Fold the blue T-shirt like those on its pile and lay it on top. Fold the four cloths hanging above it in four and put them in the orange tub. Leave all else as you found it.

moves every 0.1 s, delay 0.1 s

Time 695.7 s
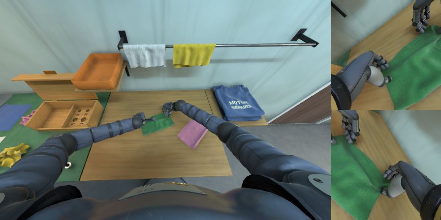C554 R501683373496600499437498577035t515519624i521569625m504570625r488569622l472571609e565607297 L458683353504600503518502402027t515474625i521432625m504432625r487431622l472429609e401602283 E497554

R498500503t500489499i500508500m500507500r500508500l500508500 L500500504t500509500i500491500m500491500r500492500l500492500
R498500503i500505500m500505500 L499500504t500508500m500494500
Rt500496499 Lt500506500r500495500
R499500500t499500500 Lt500502500
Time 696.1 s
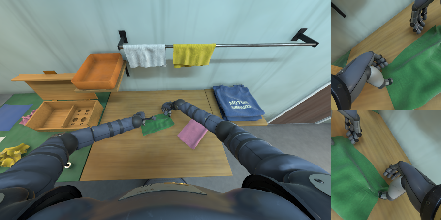C554 R500683374496600499437498577054t515508624i521577625m504577625r488577622l472580610e563606298 L457683355504600503518502402044t515483624i521423625m504423625r487423622l472421609e401602283 E497554

Rt500505501
Rt500507501
Rt500507501
Rt500505500
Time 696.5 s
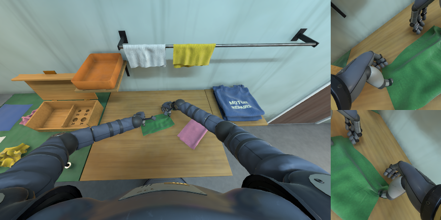C554 R500683374496600499437498577049t515513624i521577626m504577625r488578622l472580610e563606298 L457683355504600503518502402046t515484624i521423625m504423625r487422622l472421609e401602283 E497554

Rt500504500
hold
R499497502 L499497502
R498492505t500502500 L498492505t500501500m500499500l500499500
R499485506t500501500 L498485505
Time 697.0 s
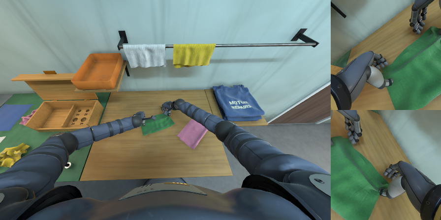C554 R499682375496600499437498577045t515517624i521577626m504577625r488578622l472580610e563606298 L457682355504600503518502402046t515484624i521423625m504423625r487422622l472421609e401601284 E497554

R501479505t500499500e510492506 L499479503t500501500i500499500m500499500r500499500l500498500e493489505
R506477504 L500477501
R511479502 L500479499t500501500i500498500m500499500r500498500
R513482501 L501482498i500499500
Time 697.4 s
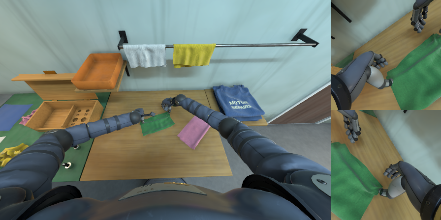C554 R501673377496600499437498577045t515517624i521577626m504577625r488578622l472580610e567603300 L457673356504600503518502402048t515485624i521422625m504422625r487421622l472419609e398598285 E497554

R512486501 L500486498
R510490501 L501490499
R508493501 L501493499
R504497500
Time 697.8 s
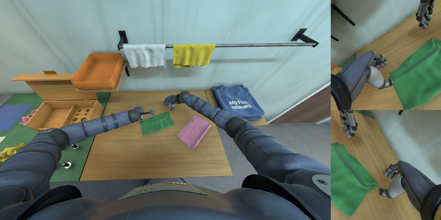C554 R506668377496600499437498577045t515517624i521577626m504577625r488578622l472580610e573601300 L457668356504600503518502402049t515485624i521421625m504421625r487420622l472419609e396596285 E497554

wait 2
R500500500
R500500499
R499500495499502499500
R499500489497505498500
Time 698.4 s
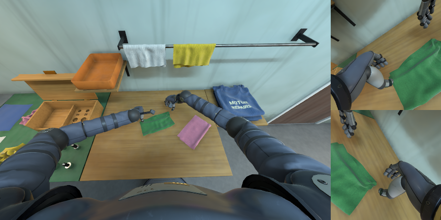C554 R507667377496600499437498578045t515517624i521577626m504577625r488578622l472580610e574601300 L457667355504600503518502402049t515485624i521421625m504421625r487420622l472419609e396595285 E497554

R498500482495508496500
R497501477494510495500
R495503474493510494500
R496504474493511494500
